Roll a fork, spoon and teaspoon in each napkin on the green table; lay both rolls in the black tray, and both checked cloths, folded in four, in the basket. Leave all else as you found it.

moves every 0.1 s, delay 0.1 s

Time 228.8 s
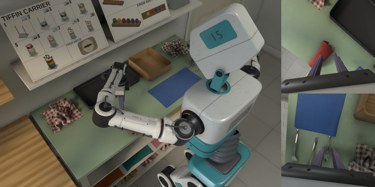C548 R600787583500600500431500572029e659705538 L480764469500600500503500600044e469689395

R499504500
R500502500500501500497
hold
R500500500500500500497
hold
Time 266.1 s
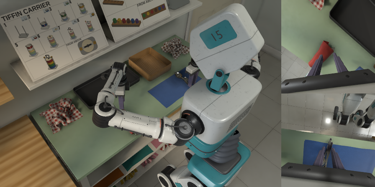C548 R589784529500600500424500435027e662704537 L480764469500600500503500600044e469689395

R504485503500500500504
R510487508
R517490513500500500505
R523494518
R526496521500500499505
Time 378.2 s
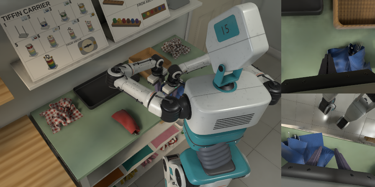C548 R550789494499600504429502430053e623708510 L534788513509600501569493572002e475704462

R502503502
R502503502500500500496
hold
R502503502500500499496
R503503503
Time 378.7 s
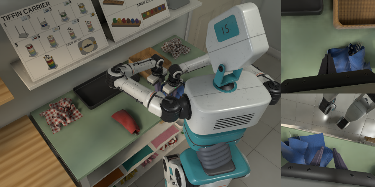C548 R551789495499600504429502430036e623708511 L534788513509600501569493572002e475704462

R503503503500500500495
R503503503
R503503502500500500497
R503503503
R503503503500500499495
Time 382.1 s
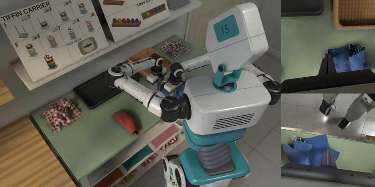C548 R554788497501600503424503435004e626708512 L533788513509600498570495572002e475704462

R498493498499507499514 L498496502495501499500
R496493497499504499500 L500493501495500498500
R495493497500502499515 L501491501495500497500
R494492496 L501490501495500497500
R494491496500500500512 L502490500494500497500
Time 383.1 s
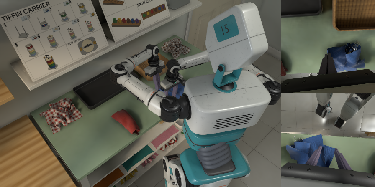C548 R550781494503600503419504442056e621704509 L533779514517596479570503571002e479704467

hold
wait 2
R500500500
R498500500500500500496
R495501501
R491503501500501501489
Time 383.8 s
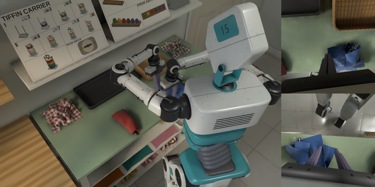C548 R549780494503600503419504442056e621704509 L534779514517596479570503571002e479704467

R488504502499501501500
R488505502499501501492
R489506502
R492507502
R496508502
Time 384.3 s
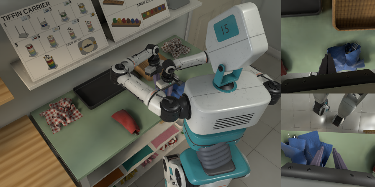C548 R543783495501600501418502443040e616706507 L534779514517596479570503571002e479704467

R499510502
R499510502
R499508501
R500506501
R500504501
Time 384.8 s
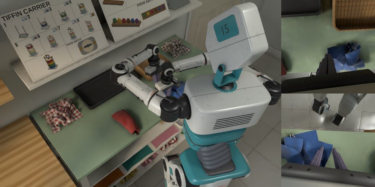C548 R543788496501600502418502443040e615709506 L534779514517596479570503571002e479704467

hold
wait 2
R500501500
R500503500
R500504500
R500503500
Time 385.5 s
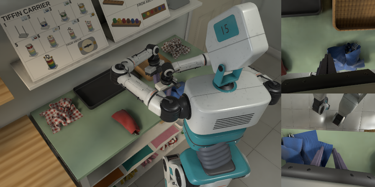C548 R543789496501600502418502443040e615710506 L534779514517596479570503571002e479704467

R500504500
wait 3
R500503500500500500496
R501503500
R502503501500500500492
hold
R501503501499500501493
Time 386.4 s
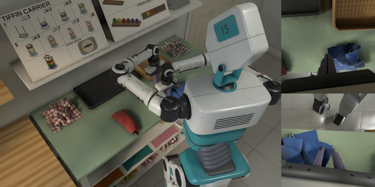C548 R543789497502600502418502443032e615710506 L534779514517596479570503571002e479704467

R502503501
R501503500500500500497
R501503501
R501503500500500500495
R501504501
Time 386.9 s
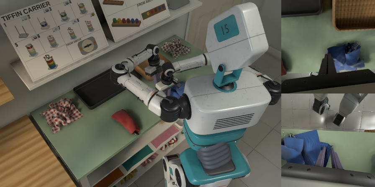C548 R544789497502600501418502443022e616710507 L534779514517596479570503571002e479704467

R501504500500500501496
R501503501
R501503500
hold
hold
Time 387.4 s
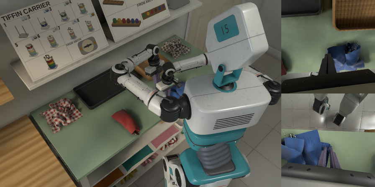C548 R544789497501600502418502443013e617710507 L534779514517596479570503571002e479704467

hold
R501503500500500500493
R501503500500500500493
R501503500500500500493
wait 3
R500502499499500500495
R500502499499500500495
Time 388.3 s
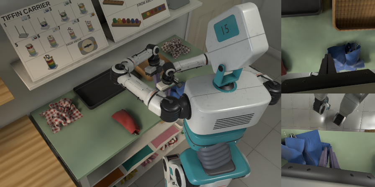C548 R544789498501600502418502443010e617709507 L534779514517596479570503571002e479704467

hold
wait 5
R500501500 L500499500501500500500
R500499500500499501500 L501498501502500501500
R501494501501498501500 L502496503502500502500
R502490502502497502500 L503495504502500502500
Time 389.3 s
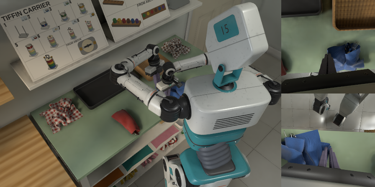C548 R544789497500600501418501443008e617710508 L534779514517597480570503571002e479703467

R502488502501497502500 L504495505501500502500
R502487502501497502500 L505494506
R504487503 L505493506500500502500
R505488504500499501500 L506493506
R505489505499499501500 L506494506499500501500
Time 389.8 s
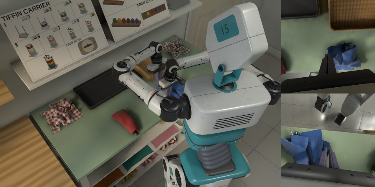C548 R546782499497600504421500439008e621706510 L536775517514597481570504571002e482701470

R505489504 L506495506499500501500e509495508
R506489504499500501500 L505495506499500501500e509495508
R506489505 L506495507499500501500e510495508
R506490505499500501500 L506495507
R507491505 L506495507500500502500
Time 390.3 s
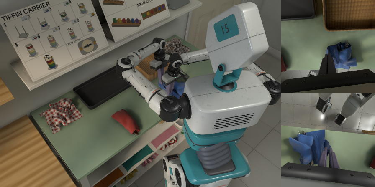C548 R549776501495600502422497438008e626703512 L540772520512597479570507571002e487699474

R507491506499500501500 L506495507499500502500
R508493506498500501500 L506496507
R508494507498500502500 L506497508500500501500
R508494507 L506497508500500502500
R509494507498500501500 L507497507499500502500
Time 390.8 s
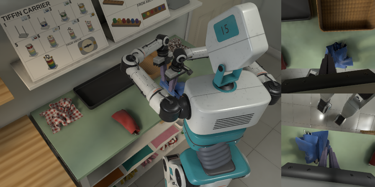C548 R553772505492600500422494438008e633701514 L543770524510597478570509571002e492698478

R509494507498500501500 L506497507
R509495507498500502500 L506499508499500501500
R509495507 L507499508499500502500
R509496507498500502500 L507499508499500502500
R509497507498500502500 L506500508500500502500
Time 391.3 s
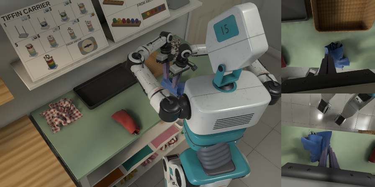C548 R557769509489599498422490438008e640701516 L547768528507597475569513571002e499698483

R509499508498500502500 L506500508499500502500
R510500508498500502500 L506500508499500502500
R510500508498500502500 L506501508499500502500
R510499508498500502500 L506502507
R509500508497500502500 L506503507500501502500
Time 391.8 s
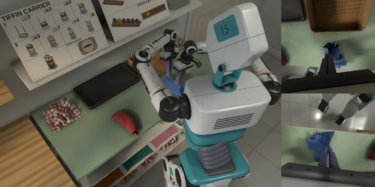C548 R562768514484599494423484439008e648703517 L551768532504596473569517571002e508698487

R509501507 L506503508499501503500
R509503507498500502500 L505504508
R509504508498500502500 L505505507499500502500
R509505507498500502500 L505506507
R509506507498500502500 L505506507500500502500
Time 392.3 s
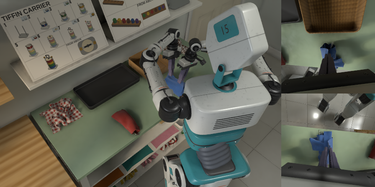C548 R567769519480598491423479439008e655705517 L555770535502595470569521570002e517700490

R509506507497500502500 L505505507499500503500
R509506508497500502500 L505505507
R509506508498500502500 L506506508499500502500
R509506507498500502500 L505506507499500502500
R509506507498500502500 L505506506
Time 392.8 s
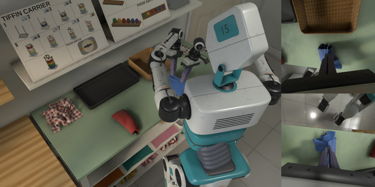C548 R572772523476596487424473440008e662709517 L558772539499595468568524569002e528703492

R509506507498500502500 L505506507500500502500
R509507506498500502500 L505506506500500502500
R508507506498500502500 L504505505500501502500
R506504505498500501500 L502503504
R504503503 L501502502500500501500
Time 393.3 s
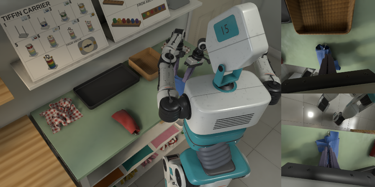C548 R576775527471594483426467441008e667713516 L561775541497594467567527569002e541707492

R502502501499500500500 L500501501
hold
hold
hold
R502501500500500499505 L500500501501500500510
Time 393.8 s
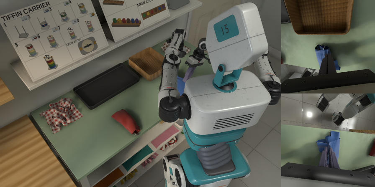C548 R577776527470594482426465442008e668713516 L562776542496594466567527569002e545708492

R503501501501500499510 L501500502502500499500
R503501502501500499507 L501501503503500498500
R504501503501500499503 L502502503504500498510
R505502504501500498500 L504502504505501497500
R505503505502500497505 L506502504506501495500
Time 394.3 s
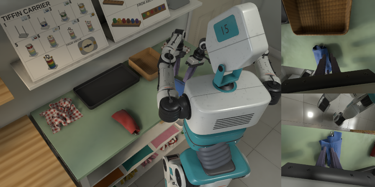C548 R578776528471594483426467441018e669713516 L562776543498595470568523570018e538707493

R506504506503500497500 L506503504507500494500e471491497
R506504506503500497500 L506504504508500494504e471494497
R507504506503501496500 L506505504507500494500e477497497
R507504506504500496500 L506505504506500494500e479500495
R506505505504500496500 L504505503506500495500
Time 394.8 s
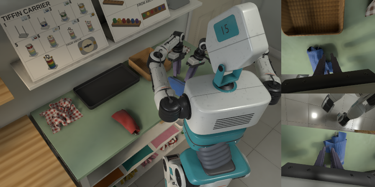C548 R582778531477597487424474440023e668712516 L566778545508598483570507571022e524704492

R506505506504500495500 L504506502505500495500
R506505505504500495500 L504506502505500495500
R507503505503500496503 L503505503504500496500
R507500505502500497500 L503502503504500497500
R508497506502500498500 L504499502504500497503
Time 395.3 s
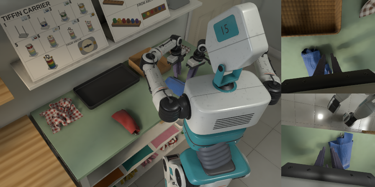C548 R585780534485599494423485439023e667710516 L568781547516598493570494571022e515705490

R508494505502500498500 L503495502503499498500
R509492504502501498505 L503491502502499499507
R512489505501502497500 L502488501501499501500
R514485506501503496505 L500485498501498503505
R516482506501505496500 L499482497500497503500
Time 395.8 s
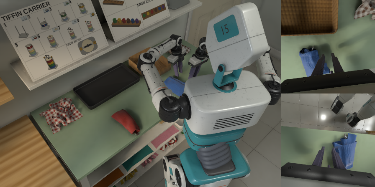C548 R590777537490599497421490439031e669707516 L569778548519598498569488572029e513704489

R518481505501506495506 L498480496500496504504
R518480506500505495500 L498481495500496504500e501484499
R516481506500505496500 L498483495500496504500e502484499
R512486505501504497500 L499487497499497503500
R509491503501503497500 L500491498
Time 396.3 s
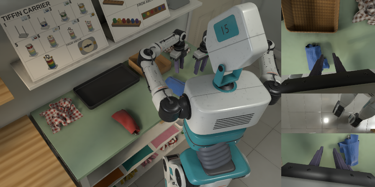C548 R599766540497600499415498447042e672701515 L569768545512599500564493576038e513696488

hold
R501499500500500499503 L500499500500500500503
L500500500
hold
hold
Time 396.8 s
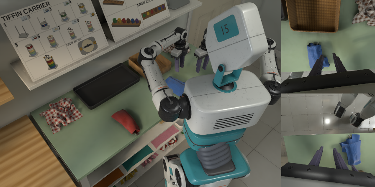C548 R602764541500600500414501449045e672699515 L569766545510599499563494577041e513694488

hold
L495500496500500501500
R500500500500500500503 L489499490500500501506
L481498483500501501500
R500500500500499500504 L474497476500502502506
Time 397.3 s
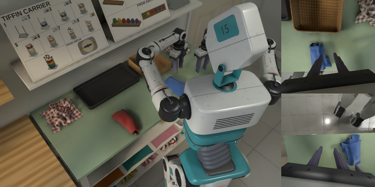C548 R602764541500600500414501449048e672699515 L565765542509600499564494577047e510694487

R499501500 L467496471500502503500e465489480
R499501499500499500504 L463496468500502503507
R499501499500499500500 L462497466
R499500500500498500506 L462497466499502503506
R496500499 L462496466499502503500
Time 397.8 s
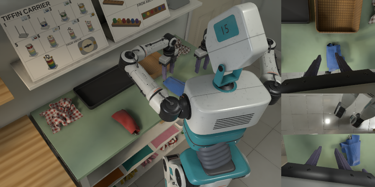C548 R601764540500600500415500447062e672700515 L546763525505600500566496575066e490690475

R493500497500498500507 L463497466500502503507e469496467
R487501496500497500500 L463498466500502503500e471497465
R481501495500496500508 L463499465499502502507e473501463
R477501493500495500500 L464501465499502501500
R474500492500495500508e479496502 L465503465499502501508
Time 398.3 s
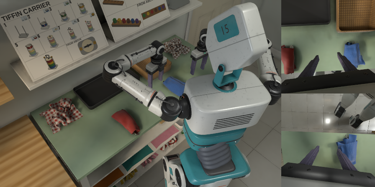C548 R594765539500600500418500443077e667700516 L526762506501600501569499572080e473690456

R473500492500495500500 L465504464499502501500
R474500493500495500508 L465504464499503500507
R474501493500495500500 L465504464499503500500
R474501493500495501506 L466504464499502500507
R475502493500495501500 L466504464499502501500
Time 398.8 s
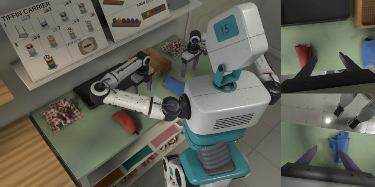C548 R580765534501600500424500435099e654699517 L506764487501600501573499569102e461697429

R476503493500496500504 L466504465499502501507
R478506494500497500500 L466505466500502500500
R480508495500497500500 L468506467500502500503
R481509495 L474508471499502501500
R481510495501498501504 L479510477
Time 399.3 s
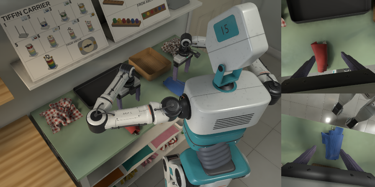C548 R568768531501600499429500430103e642700516 L488767468501600501575499566112e460708400

R483510496501498501500 L485512483e507511477
R486508496500498500500 L490511488e506510486
R490506498 L493508493
R493504499 L496506496
hold
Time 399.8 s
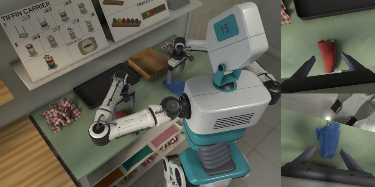C548 R560772529501600500431500428107e634703514 L482772461500600500576500565112e464713388

R499500500
R500500500
hold
L500501500
R500503500 L500504500
R500508501 L501507500500500500496
R500514501 L501512500
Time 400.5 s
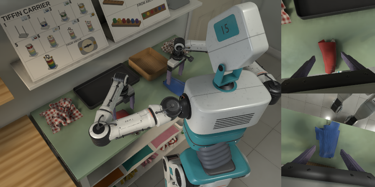C548 R559773529500600500431500428107e633703514 L482774460500600500576500565112e464713388

R500518501 L502516500500500500493
R500519501 L502518500
R500519501 L502517500
R500517501 L501515500
R500515501 L500514500
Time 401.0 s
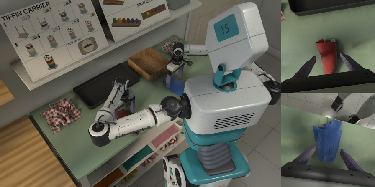C548 R559782529500600500431500428107e632708514 L483782460500600500576500565105e464713388

R501513500 L500513500
R500512500 L500511500
R500509500 L500507500
R500506500 L500505500
L500503500
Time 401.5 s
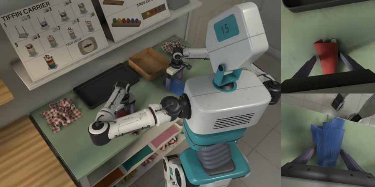C548 R559789530500600500431500428107e632712514 L483788460500600500576500565105e464712388

hold
hold
R501501501500500500493 L500500500500500500491
R502501502500500500484 L499500499500500500484
hold
R503501503500500500477 L498499499500500500484
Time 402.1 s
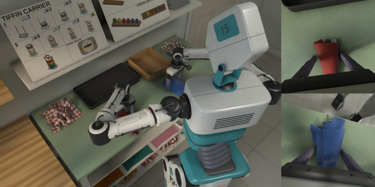C548 R559789530500600500431500428107e632712514 L483789460500600500576500565097e464712388

R503501503
R503501503500500500490 L499500499500500500492
R503501503500500500492 L499501499
R503501503500500500490 L498500499500500500490
R503501503500500500490 L498500499500500500490
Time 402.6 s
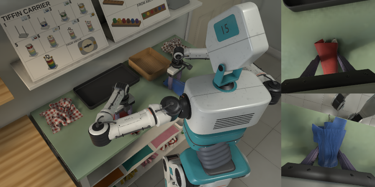C548 R560789531500600500431500428073e633712514 L482789460500600500576500565073e464712387

R503501503500500500490 L499500499500500500493
R503501503500500500483 L499500498
R503501503500500500475 L499500498500500500490
R502501502 L498500499500500500490
R502501503500500499490 L498500499500500500490
